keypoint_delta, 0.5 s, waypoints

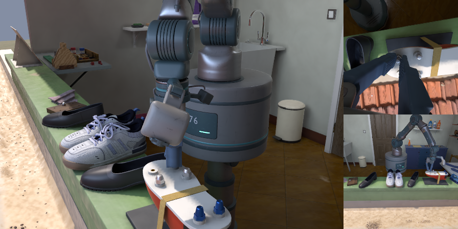R 1 324 643, 1 100 0, 7 0 -100, 12. Base. Camera 470, 0 33 95, 100 1 0

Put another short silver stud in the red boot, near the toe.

R495501506523501481471501519 B500500500
